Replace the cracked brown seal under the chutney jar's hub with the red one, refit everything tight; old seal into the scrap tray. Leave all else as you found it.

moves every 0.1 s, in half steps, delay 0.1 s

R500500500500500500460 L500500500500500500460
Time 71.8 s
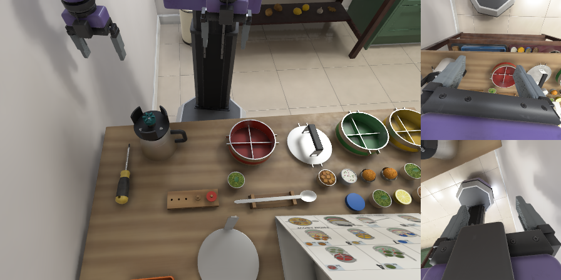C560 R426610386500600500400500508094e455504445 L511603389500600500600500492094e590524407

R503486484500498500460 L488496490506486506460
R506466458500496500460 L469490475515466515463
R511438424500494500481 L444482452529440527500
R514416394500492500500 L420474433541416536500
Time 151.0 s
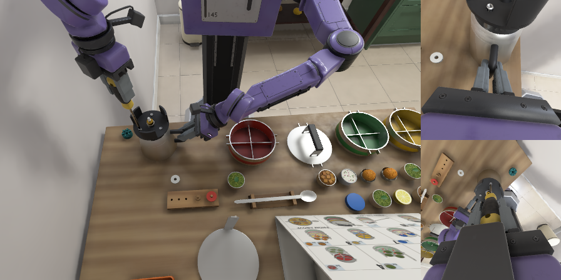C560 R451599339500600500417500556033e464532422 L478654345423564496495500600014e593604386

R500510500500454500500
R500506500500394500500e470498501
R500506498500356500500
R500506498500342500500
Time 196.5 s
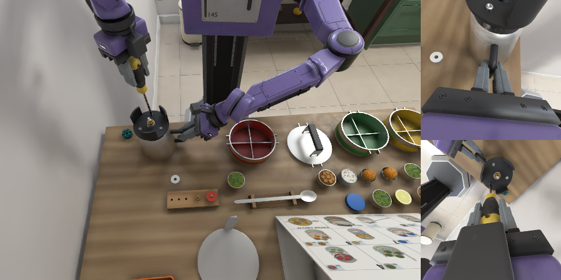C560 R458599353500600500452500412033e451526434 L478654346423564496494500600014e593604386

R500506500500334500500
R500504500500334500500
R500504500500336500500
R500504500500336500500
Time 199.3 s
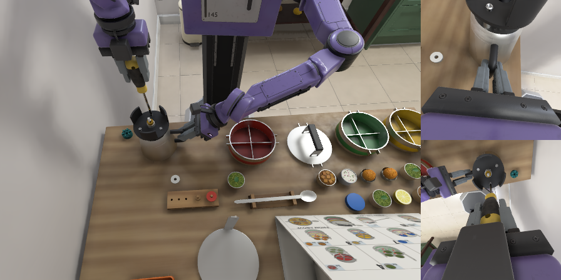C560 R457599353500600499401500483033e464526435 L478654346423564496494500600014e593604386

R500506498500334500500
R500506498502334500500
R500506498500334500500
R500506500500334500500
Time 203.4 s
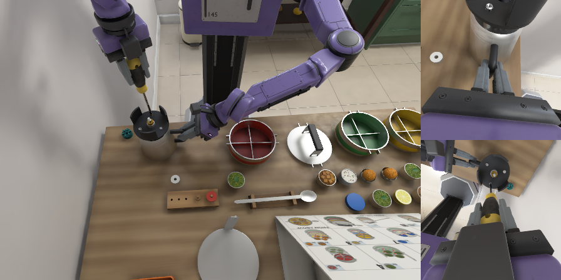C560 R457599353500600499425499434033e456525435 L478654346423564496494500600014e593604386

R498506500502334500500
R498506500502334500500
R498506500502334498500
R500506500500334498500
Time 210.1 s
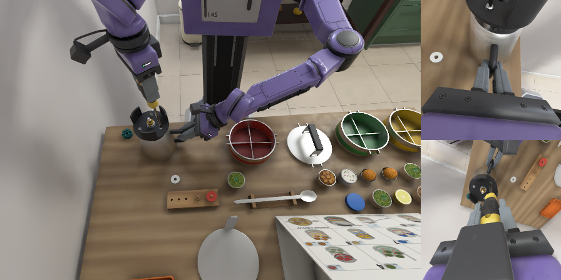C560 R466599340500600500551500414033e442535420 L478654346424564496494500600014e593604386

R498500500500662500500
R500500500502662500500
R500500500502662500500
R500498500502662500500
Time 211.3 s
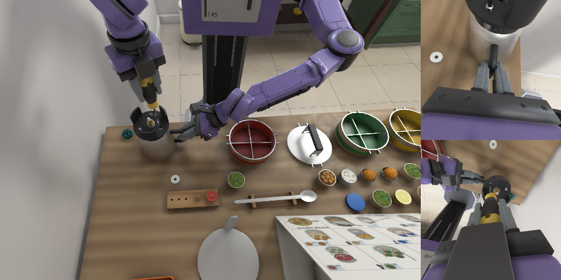C560 R466600340500600500423500436033e462531423 L478654346424564496494500600014e593604386

R500506500500334500500
R500506500500334500500
R502506500500334500500
R502504500500334500500
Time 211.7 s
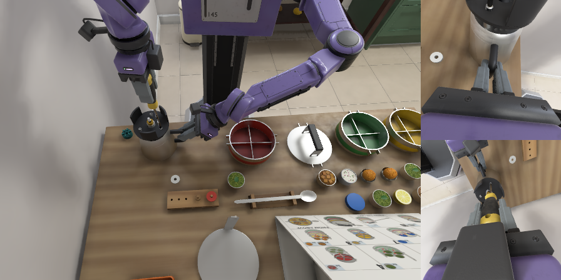C560 R466600340499600500502500400033e451532422 L478654346423564496494500600014e593604386

R502504500502334500500
R500504500502334498500
R500504500502334498500
R498504502502334498500
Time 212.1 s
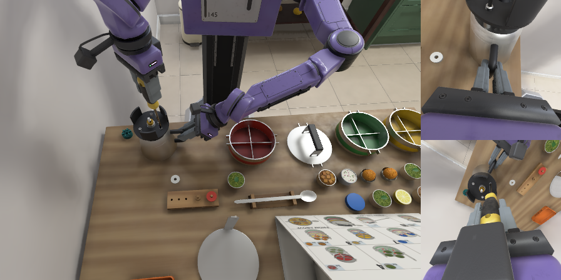C560 R466600340499600500579501439033e441535420 L478654346423564496494500600014e594604386

R498504502502342498500
R498504502502384498500
hold
R500504502502472498500
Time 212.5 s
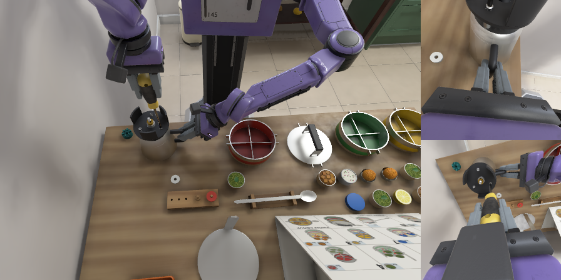C560 R466600340500600500599501512033e432541417 L478654346423564496494500600014e593604386

hold
hold
hold
R500498502502478500500
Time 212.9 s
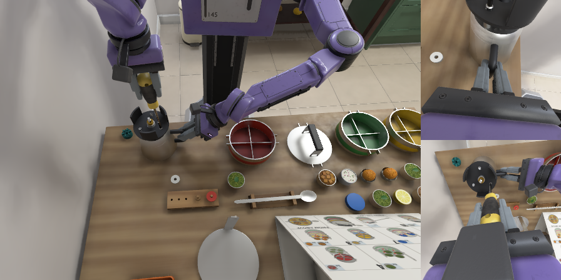C560 R466600341500600499598501519033e431542417 L478654346423564496494500600014e593604386

R500494502502472500500
R500492502502512498500
R500492500502574498500
R500494500500628500500
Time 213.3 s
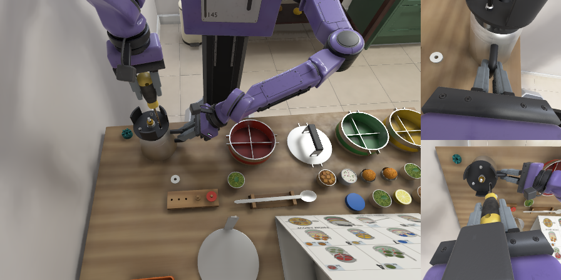C560 R466599341500600500598500522033e430542417 L478654346423564496494500600014e594604386

R500498498500652500500
R500498498500660502500
R498498498500662500500
R498498498500662500500
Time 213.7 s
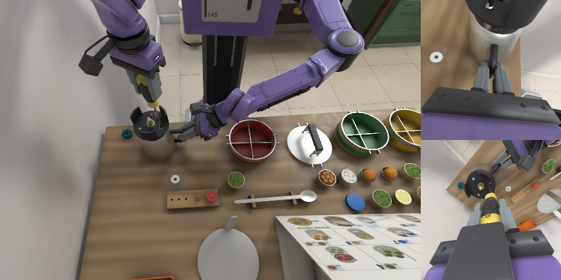C560 R466599341500600500583500444033e437537419 L478654346424564496494500600014e593604386

R498498498500662500500
R498498500500662500500
R498500500500662500500
R498500502500662500500
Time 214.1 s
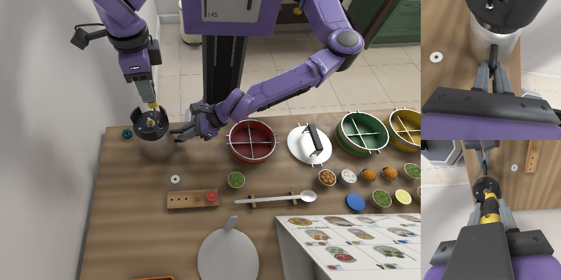C560 R466599340500600500509500400033e448533422 L478654346424564496494500600014e593604386

R500500502500662500500
R500498502502662500500
R500500500502658500500
R500506500500632500500
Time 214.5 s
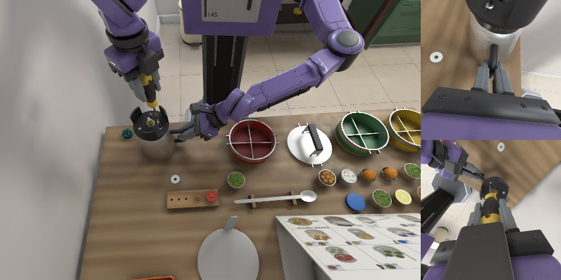C560 R466599341500600500428500431033e459531423 L478654346424564496494500600014e593604386

R500512500500592500500
R500512500500510500500
R500508500500432500500
R500506500500372500500e454500496
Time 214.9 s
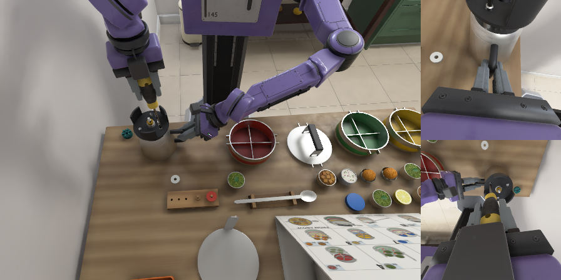C560 R466600341500600500406500467033e465531424 L478654346424564496494500600014e593604386

R500506500500346500500
R500506500500336500500
R500506500500334500500
R500506500500334500500
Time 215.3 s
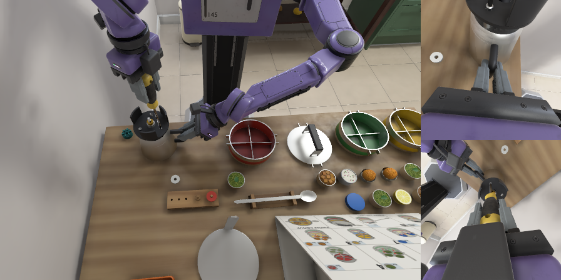C560 R466600341500600499458499409033e457531423 L478654346423564496494500600014e593604386

R500506500500334500500
R502506500500334500500
R502506500500334500500
R502506500502334500500
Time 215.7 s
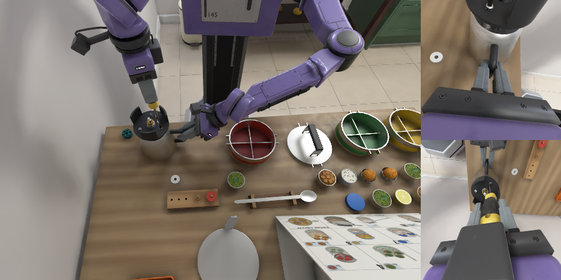C560 R466600341499600499545500411033e446533422 L478654346423564496494500600014e593604386

R500506500502334500500
R498506502502334498500
R498504502502338498500
R498500502502364498500
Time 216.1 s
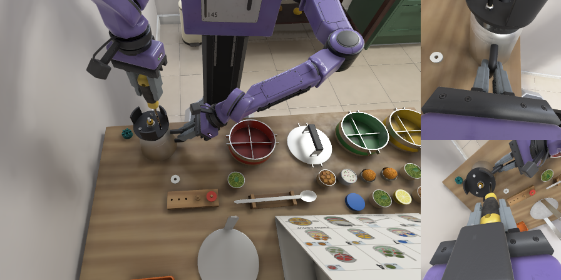C560 R466600341499600499598501479033e436538419 L478654346423564496494500600014e593604386

R498494502502406498500
R498492500502488498500
R500492500502566498500
R502494500500624500500
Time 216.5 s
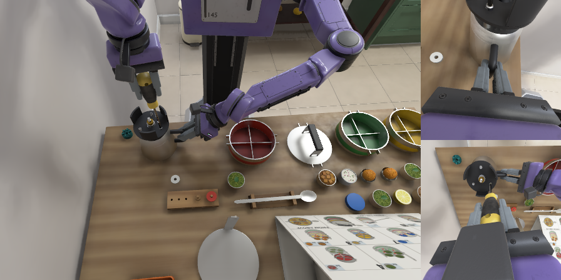C560 R466599341500600500598500521033e430542417 L478654346423564496495500600014e594604386

R502496498500652500500
R500498498500660502500
R498498498500662500500
R496498498500662500500
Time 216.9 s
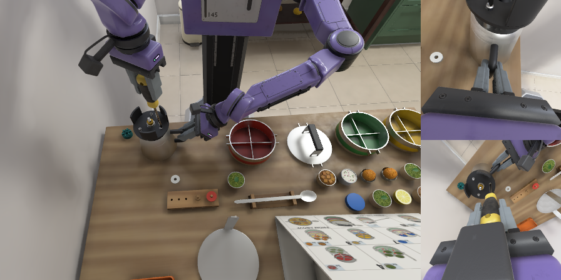C560 R466599340500600500583500444033e438537419 L478654346424564496494500600014e593604386

R498498500500662500500
R498498500500662500500
R498500500500662500500
R498500500500662500500
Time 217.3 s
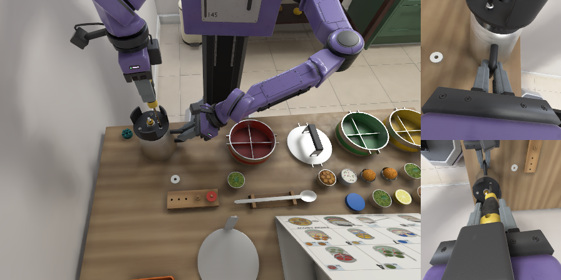C560 R466599340500600500508500400033e448533422 L478654346424564496494500600014e593604386

R498500502502662500500
R500498502502662500500
R500500502502654500500
R502498500500612500500
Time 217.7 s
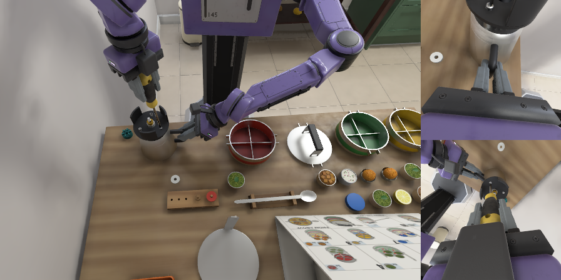C560 R465599341500600500427500431033e459531423 L478654346424564496494500600014e593604386

R500498500500564500500
hold
hold
R500500500
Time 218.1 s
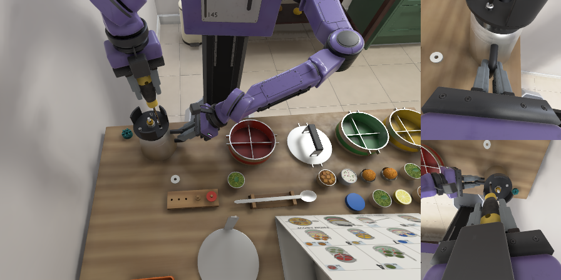C560 R465599341500600500407500464033e464531424 L478654346424564496494500600014e593604386

hold
R502504500500510500500
R500510500500530500500
R500512502500510500500
R500510500500454500500
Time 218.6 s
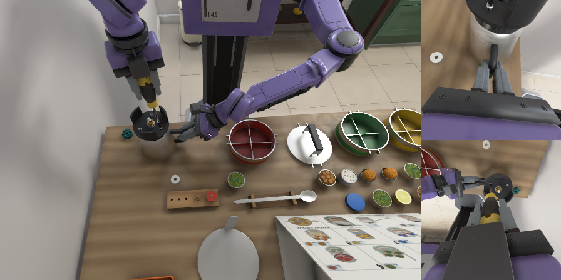C560 R466599340500600500405500468033e465531424 L478654346424564496494500600014e593604386

R500506500500394502500e464500497
R500506500500356500500
R498506498500342500500
R500506498500336500500
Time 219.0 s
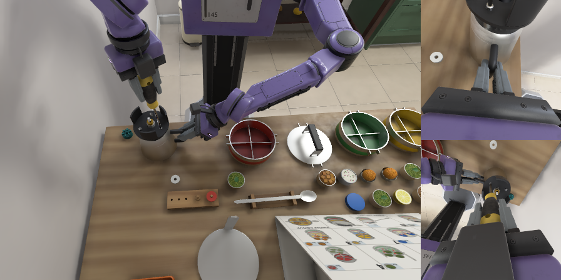C560 R466599340500600500424500435033e461531423 L478654346423564496494500600014e593604386

R500506498500336500500
R500506500500334500500
R500506500500336500500
R500506500500334500500
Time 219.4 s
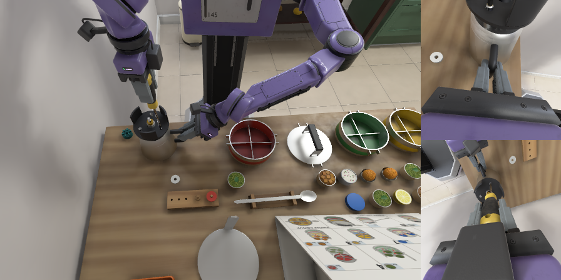C560 R466600340500600500502500400033e450532422 L478654346423564496494500600014e593604386

R500506500500336500500
R500506500500334500500
R500506500500336500500
R498506502500336500500
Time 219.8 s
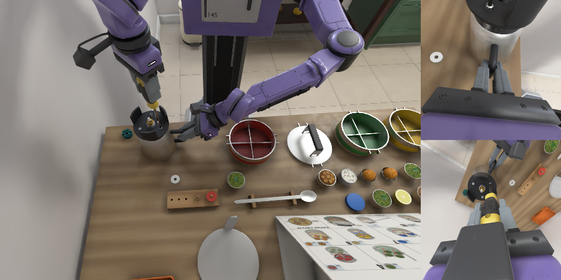C560 R466600340499600500580500439033e440536420 L478654346423564496494500600014e594604386

R498502502500352498500
R498496500500380498500
R498492500502446498500
R500492500502530500500
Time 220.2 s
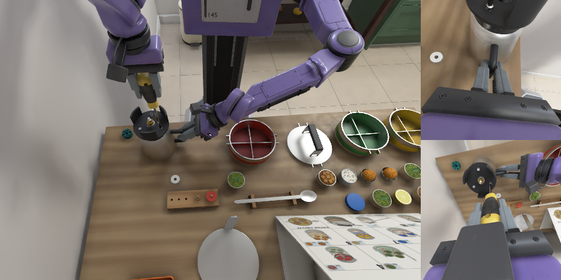C560 R466599341500600499599500517033e431542417 L478654346423564496494500600014e594604386

R502494500500600500500
R502496500500642500500
R500498498500656500500
R498498498500662500500
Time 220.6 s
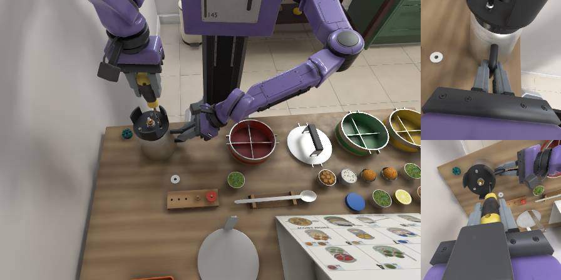C560 R466599341500600500599500485033e434539418 L478654346423564496494500600014e593604386

R498498498500662500500
R498498500500662500500
R498498500500662500500
R498500502502662500500
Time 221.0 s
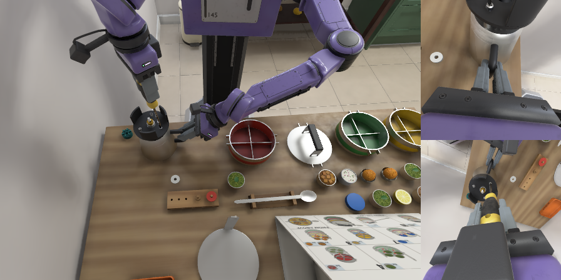C560 R466599340500600500551500414033e444534421 L478654345423564496494500600014e593604386

R498498502502662500500
R500500500502662500500
R500498500500662500500
R500498500500662500500
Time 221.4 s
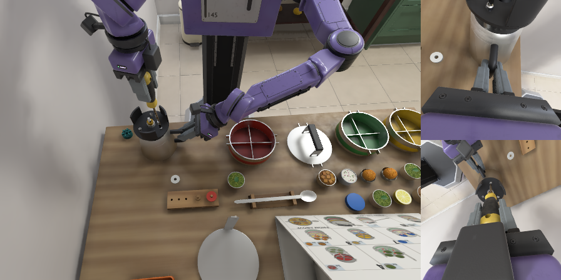C560 R465599341500600500464500407033e455531423 L478654345424564496494500600014e593604386

R500502502500646500500
R500510502500618500500
R500512500500552500500e528504499
R500510500500468500500
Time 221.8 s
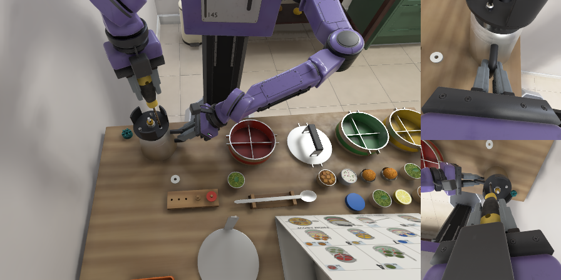C560 R466599341500600500407500463033e464531424 L478654345423564496494500600014e593604386

R500506500500398502500
R500506500500356502500
R500506498500340500500
R498506498502336500500
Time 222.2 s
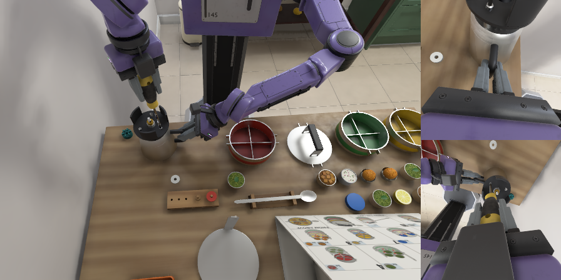C560 R466599341500600499423499436033e462531424 L478654346423564496494500600014e593604386

R500506498502334500500
R500506500500334500500
R500506500500334500500
R500506500500334500500
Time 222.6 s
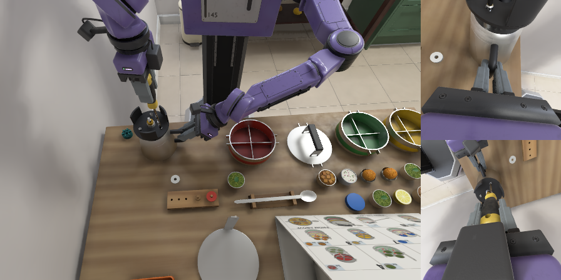C560 R466599340500600500502500400033e451532422 L478654346423564496494500600014e593604386

R500506500500334500500
R500506500500334500500
R500506502500334498500
R498506502500334498500
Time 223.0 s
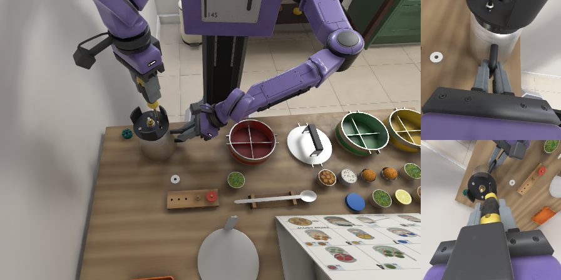C560 R466599340499600500579500439033e440536420 L478654346423564496494500600014e594604386

R498506500502360498500
R498506500502408498500
hold
hold
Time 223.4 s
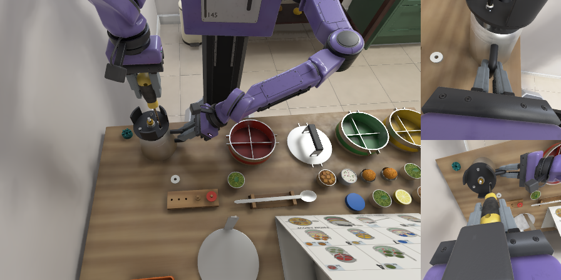C560 R466599340500600500599500512033e432541417 L478654346423564496494500600014e594604386

hold
hold
R500500502500478500500
R500494502500470500500
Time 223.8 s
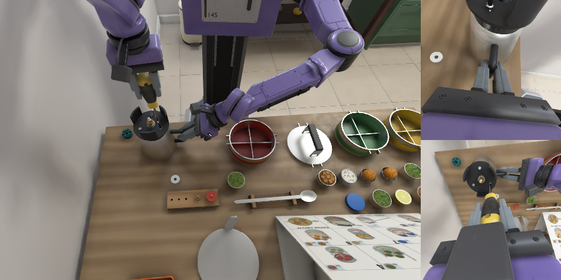C560 R466599341500600500598500519033e431542417 L478654346423564496494500600014e593604386

R502492502502512500500
R500492500502574500500
R502494500502628500500
R500498498500652500500
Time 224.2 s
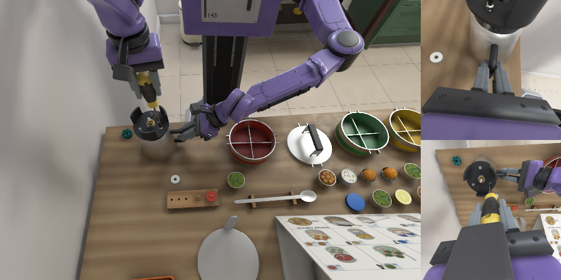C560 R466599341500600500599500515033e432541417 L478654345424564496494500600014e594604386

R500498498500660500500
R498498498500662500500
R498498498500662500500
R498498500500662500500
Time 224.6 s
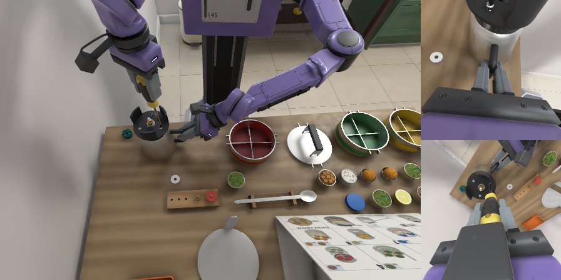C560 R466599340500600500576500436033e441536420 L478654346424564496494500600014e593604386

R498498500500662502500
R498498500500662500500
R498500500500662500500
R498500500500662500500
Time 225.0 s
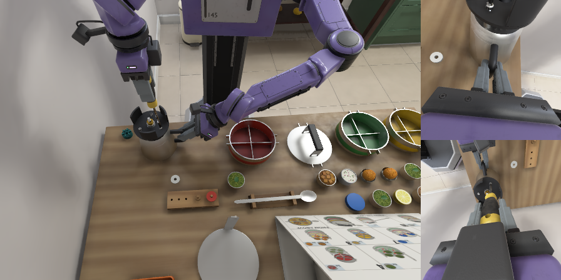C560 R466599340500600500497500400033e451532422 L478654346424564496494500600014e593604386

R498500502502662500500
R500500502502658500500
R502506502500632500500
R502510500500592500500e544502500
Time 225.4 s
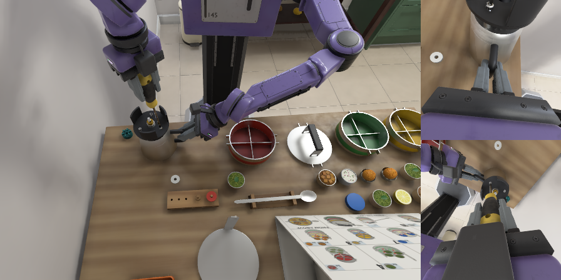C560 R465599341500600500420500439033e461531423 L478654346424564496494500600014e593604386

R500510500500510500500
R500508500500432500500
R500506500500372500500
R500506500500346500500
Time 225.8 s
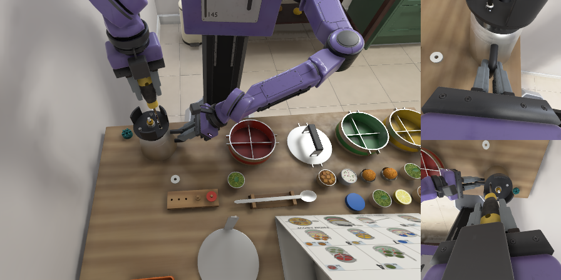C560 R466599341500600500408500461033e465531424 L478654346424564496494500600014e593604386

R500506500500336500500
R500506498500334500500
R500506498500334500500
R502506500500334500500
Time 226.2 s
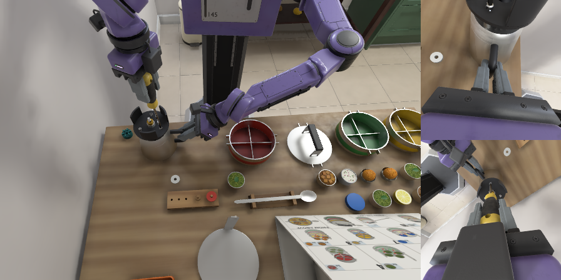C560 R466599341500600500469499405033e455531423 L478654346423564496494500600014e593604386

R502506500500334500500
R502506502500334500500
R502506502500334500500
R500506502502334498500
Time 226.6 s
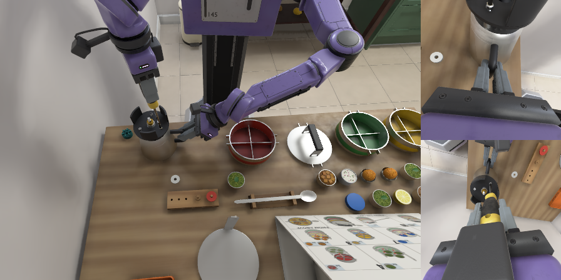C560 R466599341499600500555500416033e444534421 L478654346423564496494500600014e593604386

R500506500502334498500
R498504500502340498500
R498498500502366498500
R498494502502406498500
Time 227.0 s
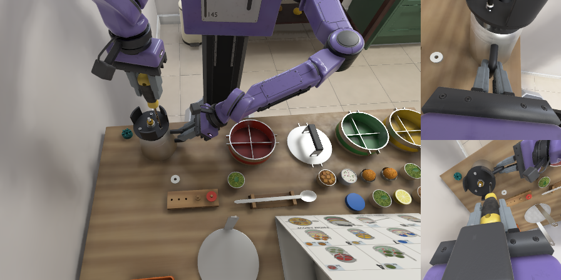C560 R466599341499600499600501491033e434539418 L478654346423564496494500600014e594604386

R498492500502488498500
R500492500500566498500
R500494500500626500500
R502496500500652500500
